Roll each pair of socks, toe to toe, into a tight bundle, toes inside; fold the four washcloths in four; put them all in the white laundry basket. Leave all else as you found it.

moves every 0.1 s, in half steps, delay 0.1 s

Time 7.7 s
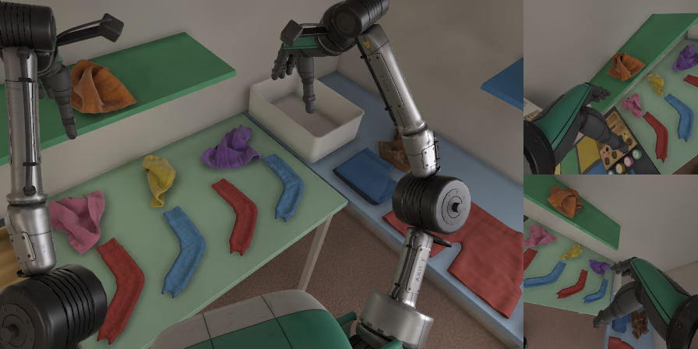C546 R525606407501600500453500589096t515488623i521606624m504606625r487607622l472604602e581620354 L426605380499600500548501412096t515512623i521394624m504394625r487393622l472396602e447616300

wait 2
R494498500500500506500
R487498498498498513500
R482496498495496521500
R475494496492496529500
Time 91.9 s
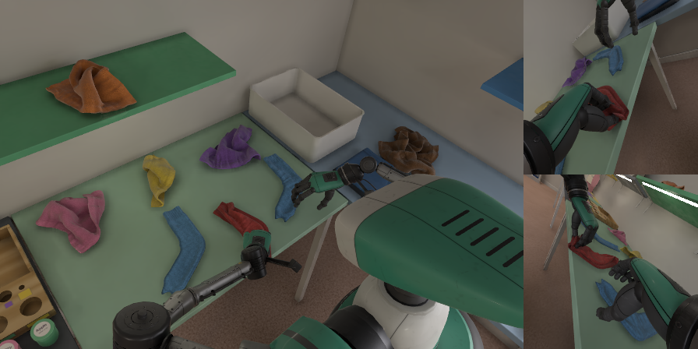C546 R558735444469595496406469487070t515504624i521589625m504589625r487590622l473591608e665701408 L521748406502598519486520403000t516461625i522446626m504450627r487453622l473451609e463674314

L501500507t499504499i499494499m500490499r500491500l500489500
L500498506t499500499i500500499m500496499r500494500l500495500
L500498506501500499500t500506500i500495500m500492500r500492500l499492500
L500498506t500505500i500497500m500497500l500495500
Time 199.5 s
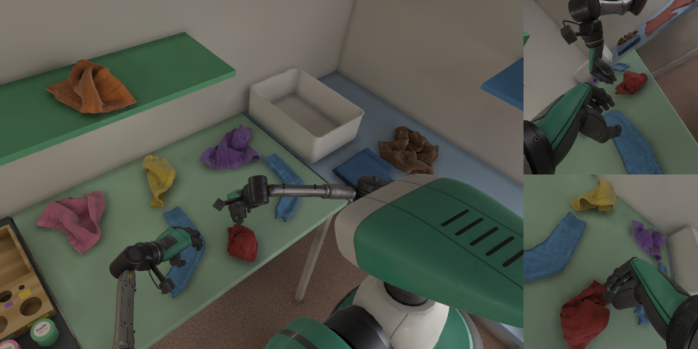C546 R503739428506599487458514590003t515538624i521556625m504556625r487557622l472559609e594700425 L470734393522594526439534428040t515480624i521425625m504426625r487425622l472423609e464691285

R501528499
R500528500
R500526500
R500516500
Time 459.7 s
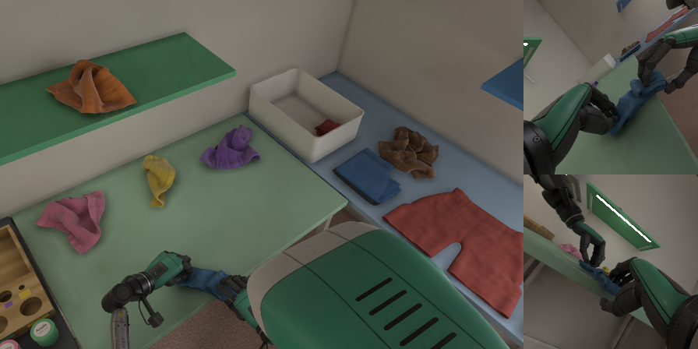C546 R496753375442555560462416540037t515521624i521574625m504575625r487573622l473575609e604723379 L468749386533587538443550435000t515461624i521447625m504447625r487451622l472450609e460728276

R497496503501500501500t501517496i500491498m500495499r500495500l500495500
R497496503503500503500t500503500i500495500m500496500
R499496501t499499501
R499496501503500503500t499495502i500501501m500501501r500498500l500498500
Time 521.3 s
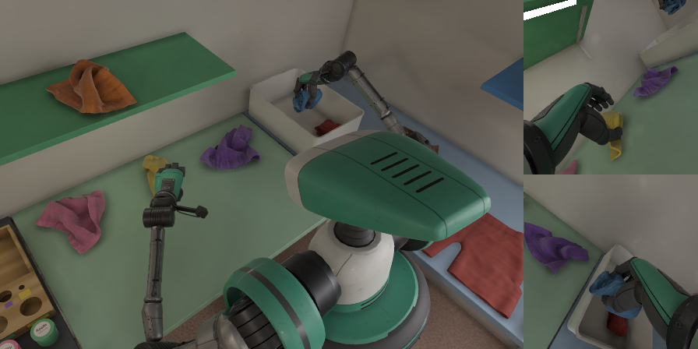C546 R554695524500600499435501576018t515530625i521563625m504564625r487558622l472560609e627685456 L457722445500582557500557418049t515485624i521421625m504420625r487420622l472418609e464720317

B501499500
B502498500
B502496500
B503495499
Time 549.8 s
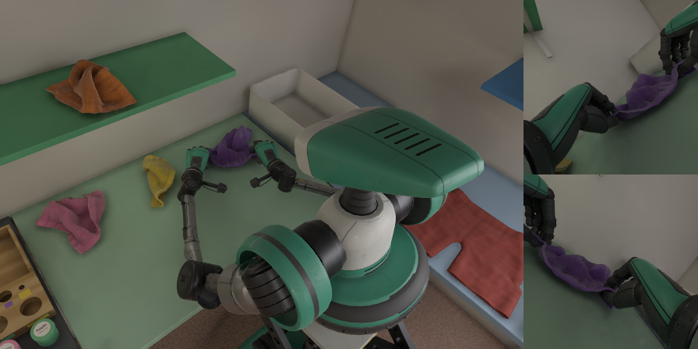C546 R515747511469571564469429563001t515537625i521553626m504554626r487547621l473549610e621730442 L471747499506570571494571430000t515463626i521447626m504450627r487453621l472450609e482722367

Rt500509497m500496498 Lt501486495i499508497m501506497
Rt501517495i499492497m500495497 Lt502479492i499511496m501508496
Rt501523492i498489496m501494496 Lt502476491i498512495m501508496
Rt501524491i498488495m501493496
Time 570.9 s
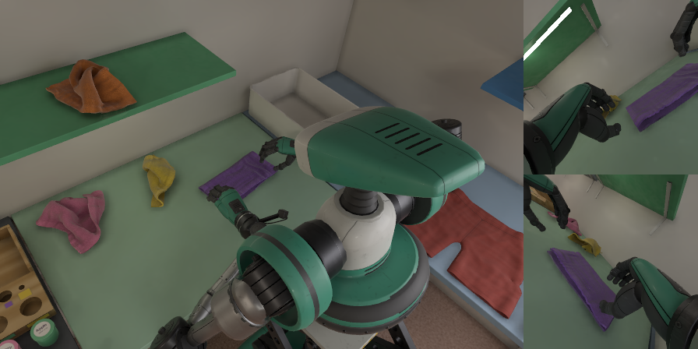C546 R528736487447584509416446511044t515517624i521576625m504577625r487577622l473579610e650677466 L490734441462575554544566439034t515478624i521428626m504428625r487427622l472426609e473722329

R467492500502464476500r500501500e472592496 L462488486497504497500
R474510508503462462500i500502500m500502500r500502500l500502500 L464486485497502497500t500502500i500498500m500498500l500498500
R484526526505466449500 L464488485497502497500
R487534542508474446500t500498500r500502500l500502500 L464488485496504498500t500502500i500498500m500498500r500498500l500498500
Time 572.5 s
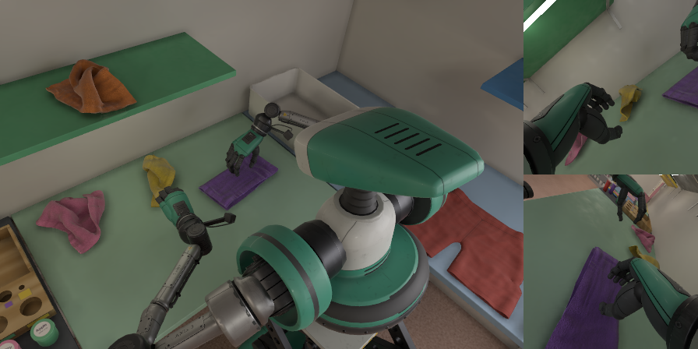C546 R506740484496600497426495433051t515514624i521580625m504580625r487581622l473582610e603698476 L456728430470581550541558430044t515483624i521424626m504424626r487424622l472422609e458692307

R486530497504486493500 L463498493
R492530497 L472498493
R496518498 L486500497
hold
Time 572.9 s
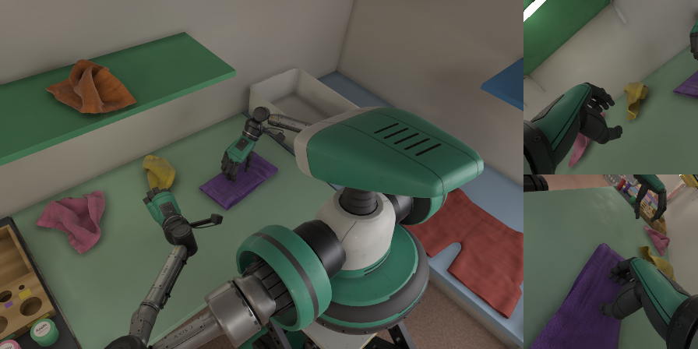C546 R504746483501600499433500426051t515514624i521580625m504580625r487581622l473582610e595698475 L449728428471582550541558429044t515483624i521424626m504424626r487424622l472422609e458687305

hold
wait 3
R499498501
hold
hold
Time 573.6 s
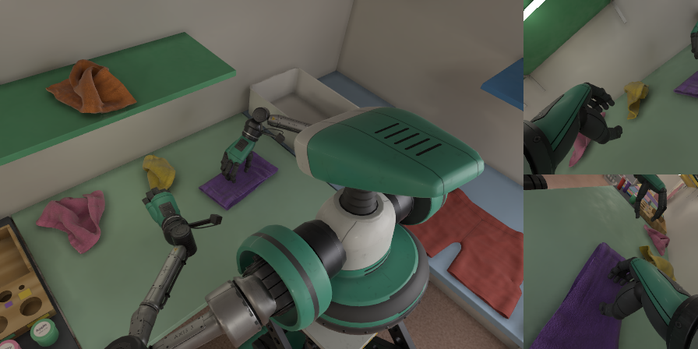C546 R503746483501600499433500426051t515514624i521580625m504580625r487581622l473582610e595698475 L449728428471582550541558430044t515483624i521424626m504424626r487424622l472422609e458687304

R500502500
R500506500
R501508499
R501508499
hold
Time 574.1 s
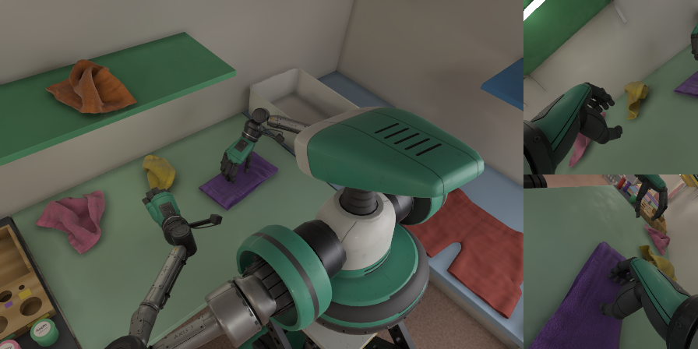C546 R503748483501600499432500426051t515514624i521580625m504580625r487581622l473582610e594699475 L449728428471582550541558430044t515483624i521424626m504424626r487424622l472422609e458687304

hold
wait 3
R503500500
hold
hold
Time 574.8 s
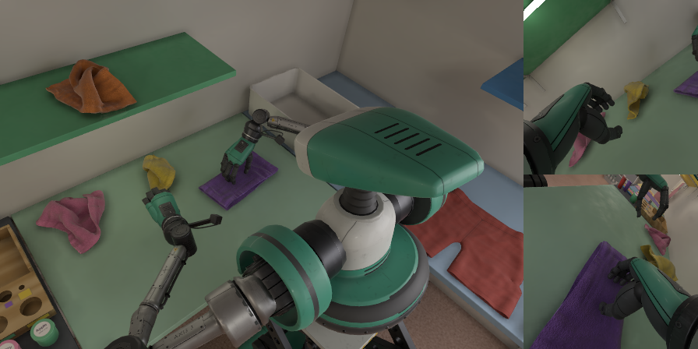C546 R504748483501600500433500426051t515514624i521580625m504580625r487581622l473582610e595699475 L449728428471582550541558430044t515483624i521424626m504424626r487424622l472422609e458687304

hold
R501500499
R501502499
hold
R500502500
R500502500
R500502500t501499500
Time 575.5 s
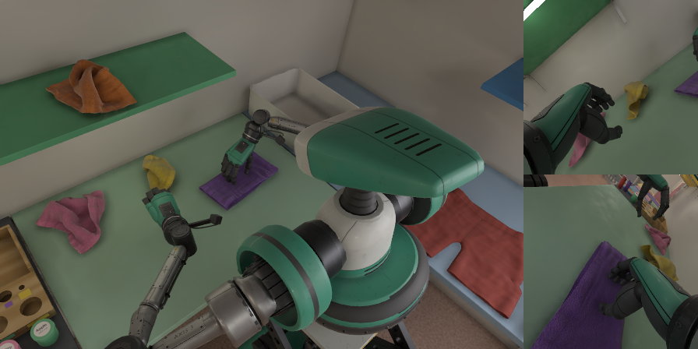C546 R504749483501600499433500426051t515514624i521580625m504580625r487581622l473582610e595699475 L449728428471582550541558430044t515483624i521424626m504424626r487424622l472422609e458687304

R500502500t501503500i500498500m501499500r500495500l500496500
R500504500t501509500i500495500m501498500r500494500l500494500
Rt501515498i500492499m500496499
Rt501515498i500492499m500495499r500497500
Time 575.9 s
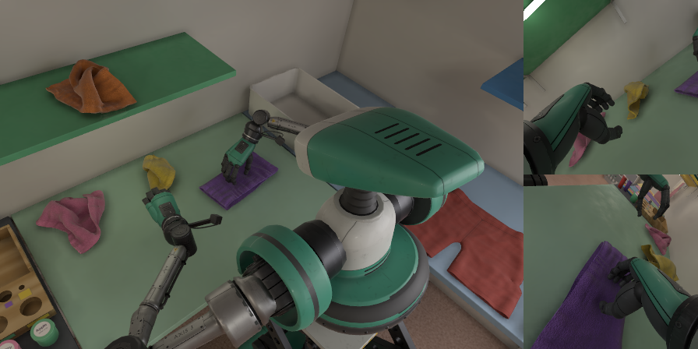C546 R504749483500600499432500426045t515518624i521578625m504579625r487576622l473578610e595699475 L449728428471582550541558430044t515483624i521424626m504424626r487424622l472422609e458687304

Rt500508499m500496500r500496500l500497500
Rt500501500i500498500m500497500r500495500l500496500
R500502500t499498501m500497501r500495500l500495500
Rt499497501
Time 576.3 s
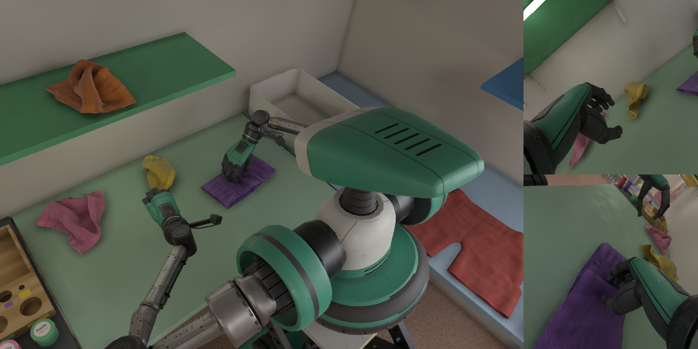C546 R504749483501600499433500426029t516528623i521572624m504574625r487571622l473574610e595699475 L449728428471582550541558430044t515483624i521424626m504424626r487424622l472422609e458687304

Rt499497501i500500501r500498500l500497500
R501504501i500500501r500498500
Rt500497501r500499500
Rt500495501i500502500m500501500r500503500l500503500
R501502501t500492501i500504500m500503500r500507500l500507500
Rt500492500r500508500l500508500
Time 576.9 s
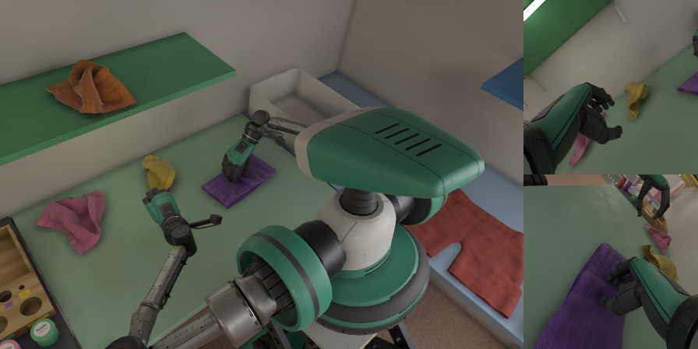C546 R504749483500600499433500426032t515525624i521572625m504573625r487570622l472572610e595699475 L449728428471582550541558430044t515483624i521424626m504424626r487424622l472422609e458687304

Rt500493500i500504500m500503500
Rt500494500i500503500m500503500
hold
hold
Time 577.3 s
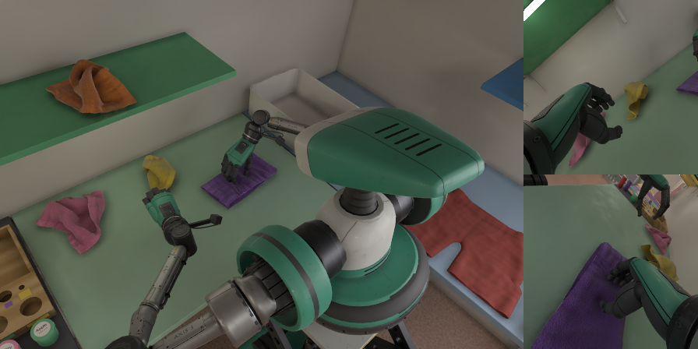C546 R504749483500600499433500426043t515518624i521576625m504576625r487577622l472578610e595699475 L449728428471582550541558430044t515483624i521424626m504424626r487424622l472422609e458687304

Rt500503500i500499500r500496500l500497499
Rt501512499i500495500m500498500r500495500l500495499
Rt501520497i500491499m500495500
Rt502521495i499489498m500494499r500497500
R500504500t501517496i499490498m500493499r500496500l500496500
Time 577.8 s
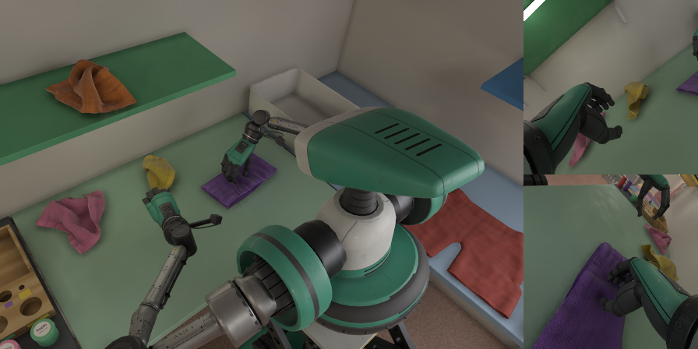C546 R504749483501600499433500426032t516526623i521572625m504574625r487572622l472574609e595699475 L449728428471582550541558430044t515483624i521424626m504424626r487424622l472422609e458687304

Rt500506499r500495500l500495500
Rt499498501i500498500m500497500r500495500l500494500
Rt499495502i501500501m500498501r500495500l500495500
Rt499495502m500499501r500497500l500498500
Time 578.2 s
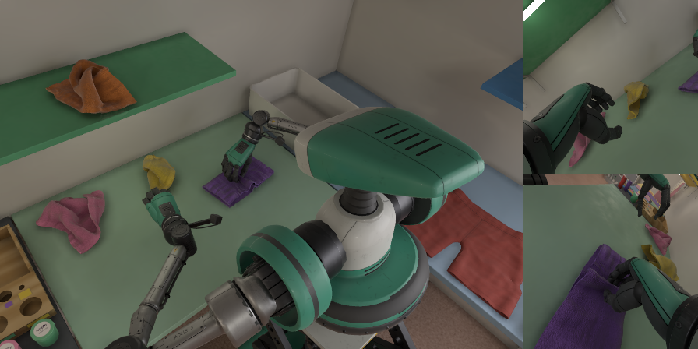C546 R504749483500600499433500426013t516538621i520565624m504568624r487567622l472569609e595699475 L449728428471582550541558430044t515483624i521424626m504424626r487424622l472422609e458687304

Rt499493502i500502501m500500501r500501500l500502500
R501504499t499490502i500503501m500500501r500503500l500503500
Rt499490502
R501504501t500496502m500501501r500498500l500498500
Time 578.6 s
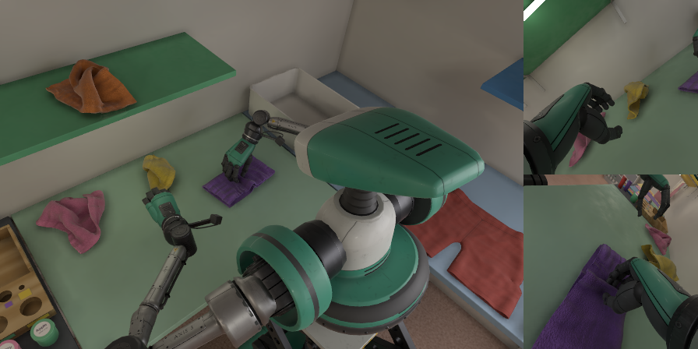C546 R504749483500600499433500426020t515531623i521566625m504567625r487566622l472568609e595699475 L449728428471582550541558430044t515483624i521424626m504424626r487424622l472422609e458687304

R501504501t501507499i500498500m500499500r500496500l500496500
Rt502516496i500494499m500497499
Rt502520493i500490497m500495498r500497500l500497500
R500502500t501516495m500495499
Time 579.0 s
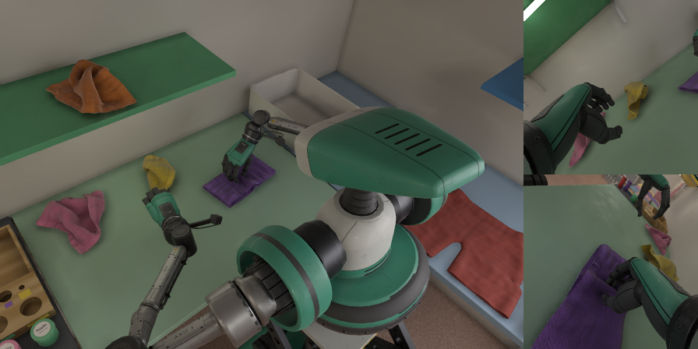C546 R504749483500600499433500426016t516534623i521565625m504567625r487564622l472566609e595699475 L449728428471582550541558430044t515483624i521424626m504424626r487424622l472422609e458687304

Ri500492498r500498500l500498500
R501502501
R501504501t500511496m500496499r500498500l500498500
Ri499491498m500495499
hold
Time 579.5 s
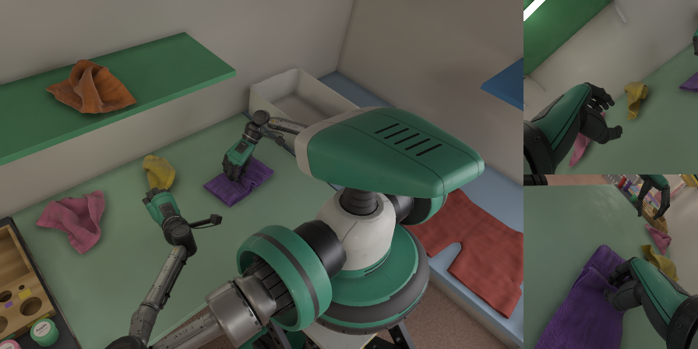C546 R504749483500600499433500426007t517541621i521563624m504564624r487561622l472563609e595699475 L449728428471582550541558430044t515483624i521424626m504424626r487424622l472422609e458687304

Rr500499500l501499500 L500500500
Rt501512495i500491497m500495498r500498500
Ri500490497l500499500
R501502501
hold
R501504501
Rl500499500
Rt500513495
hold
hold
Rm501495499
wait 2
R500490500
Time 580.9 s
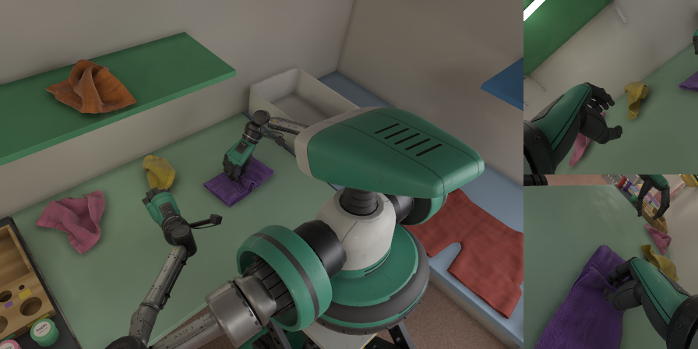C546 R504749483500600499433500426006t517541622i521562625m504563625r487558622l472560609e595699475 L449728428471582550541558430044t515483624i521424626m504424626r487424622l472422609e458687304

R500480500r500499500
R501476501m500495498
R501472501
R500470500
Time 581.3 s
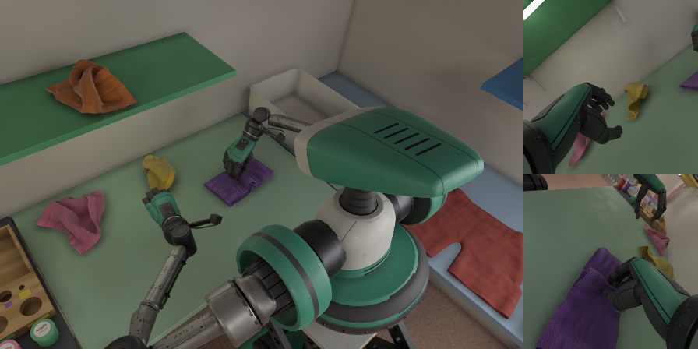C546 R504745483501600499432500426006t517541622i521562625m504562625r487558622l472560609e595698475 L449728428471582550541558430044t515483624i521424626m504424626r487424622l472422609e458687304

R499470499
R501472499
R503472500
R503470500
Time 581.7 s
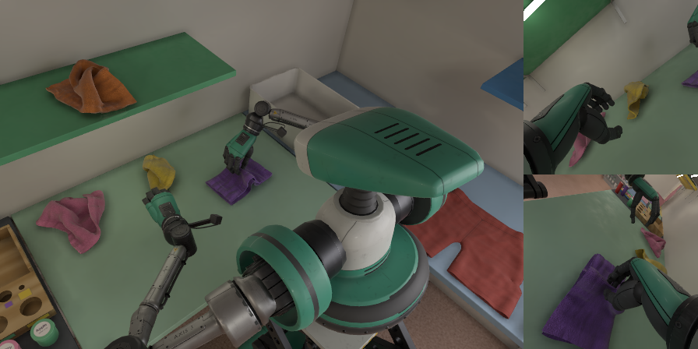C546 R504739483501600499432500426006t517541622i521562625m504562625r487558622l472560609e595696476 L449728428471582550541558430044t515483624i521424626m504424626r487424622l472422609e458687304

R503470500
R503470500
R503472500
R504470502
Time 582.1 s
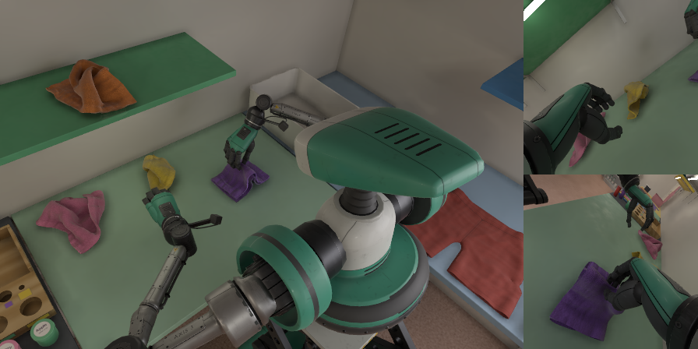C546 R504733483501600500432500426006t517541622i521562625m504562625r487558622l472560609e596694477 L449728428471582550541558430044t515483624i521424626m504424626r487424622l472422609e458687304

R506470503
R508470503
R510472505501504499500
R511472506
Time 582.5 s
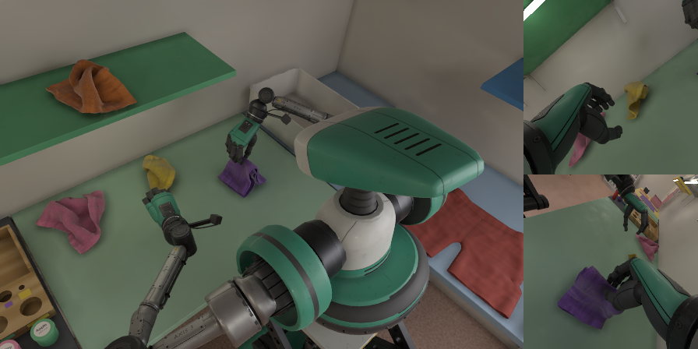C546 R506727484501600500432500427006t517541622i521562625m504562625r487558622l472560609e597692478 L449728428471582550541558430044t515483624i521424626m504424626r487424622l472422609e458687304

R514472506500504500500
R514472506500506500500
R514472506500506500500
R514472506500504500500
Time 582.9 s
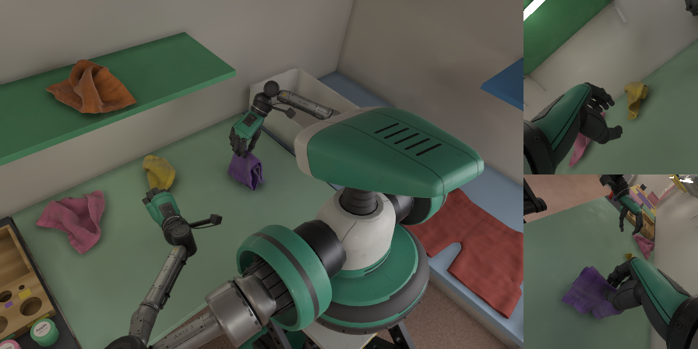C546 R509721485501600500429501430006t517541622i521562625m504562625r487558622l472560609e600690479 L449728428471582550541558430044t515483624i521424626m504424626r487424622l472422609e458687304

R514472506500504500500
R514470506500506500500
R512472508
R507484504500502500500
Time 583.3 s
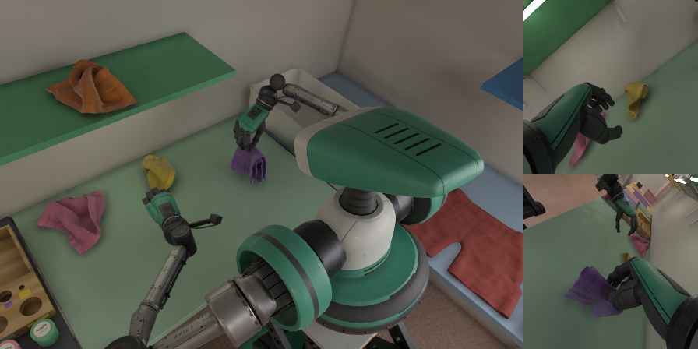C546 R511715487500600500426501432006t516541622i521562625m504562625r487558622l472560609e602688480 L449728428471582550541558430044t515483624i521424626m504424626r487424622l472422609e458687304

R504494502
hold
R500500500
hold
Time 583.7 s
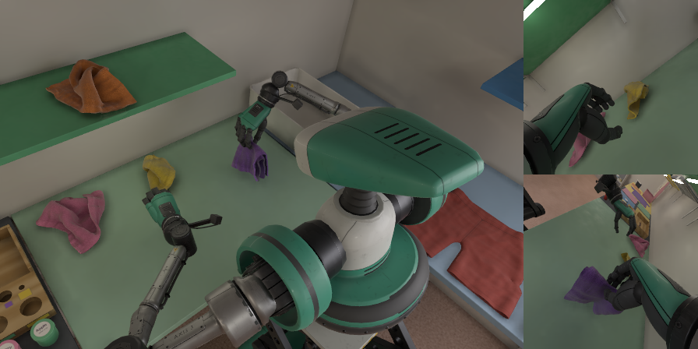C546 R512713487500600500426501433006t516541622i521562625m504562625r487558622l472560609e603687480 L449728428471582550541558430044t515483624i521424626m504424626r487424622l472422609e458687304

hold
hold
hold
hold
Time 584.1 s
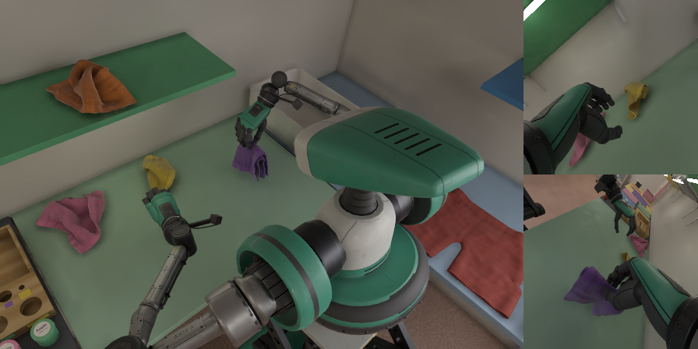C546 R512714487501600500426501432006t516541622i521562625m504562625r487558622l472560609e603687480 L449728428471582550541558430044t515483624i521424626m504424626r487424622l472422609e458687304

hold
hold
hold
hold
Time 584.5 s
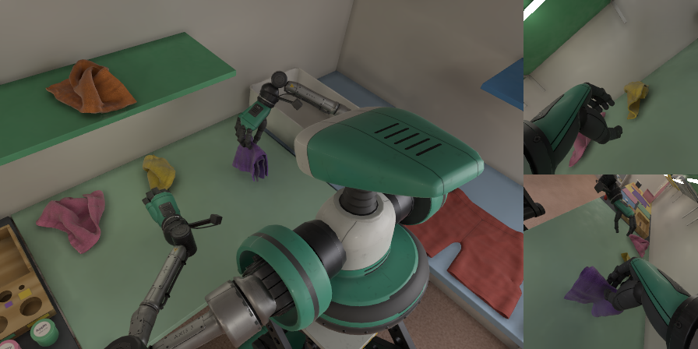C546 R512714487500600500426501432006t516541622i521562625m504562625r487558622l472560609e603687480 L449728428471582550541558430044t515483624i521424626m504424626r487424622l472422609e458687304

hold
hold
hold
hold
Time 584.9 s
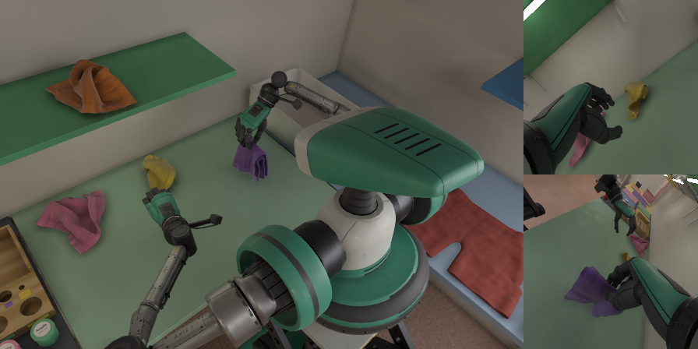C546 R512714487500600500426501432006t516541622i521562625m504562625r487558622l472560609e603687480 L449728428471582550541558430044t515483624i521424626m504424626r487424622l472422609e458687304

hold
hold
hold
hold
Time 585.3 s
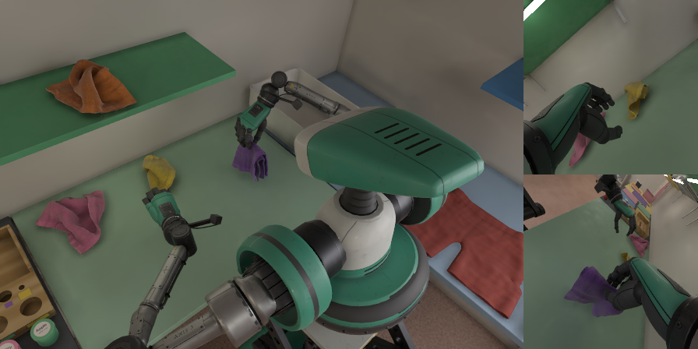C546 R512714487501600500426501432006t516541622i521562625m504562625r487558622l472560609e603687480 L449728428471582550541558430044t515483624i521424626m504424626r487424622l472422609e458687304

hold
R512480510500510500500
R523462519500518500500
R529452522500520500500
R529454522500520500500
